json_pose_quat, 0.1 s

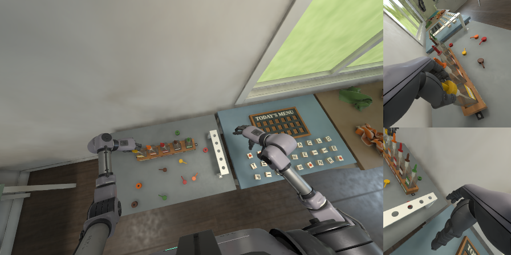R 350 -330 1091, 0 0 -100, 91 42 0, 96, tips 15 -12 123, 26 105 124, 5 106 125, -16 106 122, -40 102 103. L 454 314 955, 1 1 -100, -6 100 1, 30, tips 16 -23 124, 22 -68 125, 5 -68 125, -12 -43 56, -28 -40 51. Base. Camera 215 -11 1789, 35 -7 -93, -20 -98 0
{"right": {"position": [0.350, -0.330, 1.091], "rotation": [0.000, 0.538, 0.843, 0.000], "gripper": 0.096, "thumb": [0.015, -0.012, 0.123], "index": [0.026, 0.105, 0.124], "middle": [0.005, 0.106, 0.125], "ring": [-0.016, 0.106, 0.122], "little": [-0.040, 0.102, 0.103]}, "left": {"position": [0.454, 0.314, 0.955], "rotation": [0.006, -0.031, 0.999, 0.005], "gripper": 0.030, "thumb": [0.016, -0.023, 0.124], "index": [0.022, -0.068, 0.125], "middle": [0.005, -0.068, 0.125], "ring": [-0.012, -0.043, 0.056], "little": [-0.028, -0.040, 0.051]}, "base": [0.000, 0.000, 0.000]}

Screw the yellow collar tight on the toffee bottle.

{"right": {"position": [0.350, -0.330, 1.092]}, "left": {"position": [0.454, 0.313, 0.954], "rotation": [-0.002, 0.225, 0.974, 0.003], "gripper": 0.015, "thumb": [0.017, -0.048, 0.116], "index": [0.021, -0.054, 0.122], "middle": [0.005, -0.056, 0.121], "ring": [-0.012, -0.043, 0.055], "little": [-0.027, -0.040, 0.051]}}
